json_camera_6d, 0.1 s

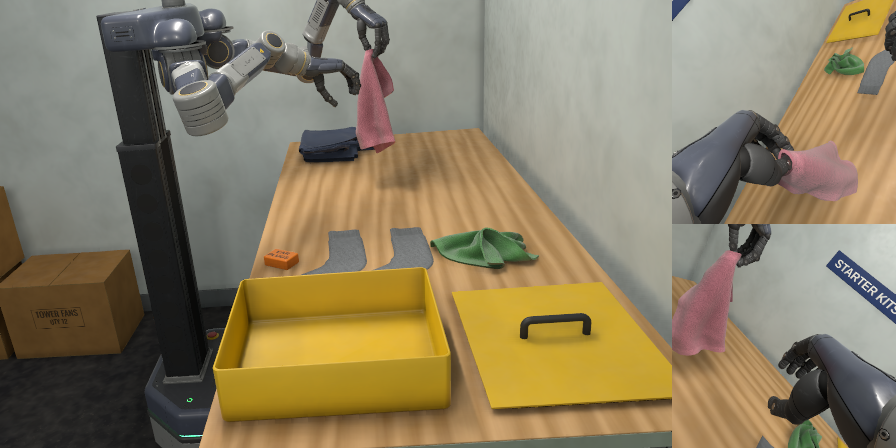R 17 -332 1604, 46 74 48, 80 -59 15, 41, tips 14 19 124, 21 75 125, 4 75 125, -13 76 122, -28 77 110. L 106 -501 1815, 7 92 38, -82 -16 55, 0, tips 16 -44 122, 22 -58 125, 4 -57 124, -13 -54 121, -28 -55 109. Base. Camera 639, -8 -92 -38
{"right": {"position": [0.017, -0.332, 1.604], "rotation": [-0.393, -0.318, 0.863, 0.796, -0.587, 0.147], "gripper": 0.041, "thumb": [0.014, 0.019, 0.124], "index": [0.021, 0.075, 0.125], "middle": [0.004, 0.075, 0.125], "ring": [-0.013, 0.076, 0.122], "little": [-0.028, 0.077, 0.110]}, "left": {"position": [0.106, -0.501, 1.815], "rotation": [-0.565, 0.352, -0.746, -0.821, -0.159, 0.548], "gripper": 0.000, "thumb": [0.016, -0.044, 0.122], "index": [0.022, -0.058, 0.125], "middle": [0.004, -0.057, 0.124], "ring": [-0.013, -0.054, 0.121], "little": [-0.028, -0.055, 0.109]}, "base": [0.000, 0.000, 0.000]}

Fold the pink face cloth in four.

{"right": {"position": [0.017, -0.332, 1.604], "rotation": [-0.393, -0.317, 0.863, 0.796, -0.587, 0.147], "gripper": 0.041, "thumb": [0.015, 0.019, 0.124], "index": [0.021, 0.075, 0.125], "middle": [0.004, 0.075, 0.125], "ring": [-0.012, 0.076, 0.122], "little": [-0.028, 0.077, 0.110]}, "left": {"position": [0.106, -0.501, 1.815], "rotation": [-0.565, 0.352, -0.746, -0.821, -0.158, 0.548], "gripper": 0.000, "thumb": [0.017, -0.056, 0.117], "index": [0.021, -0.047, 0.121], "middle": [0.004, -0.056, 0.123], "ring": [-0.013, -0.054, 0.121], "little": [-0.028, -0.055, 0.109]}, "base": [0.000, 0.000, 0.000]}
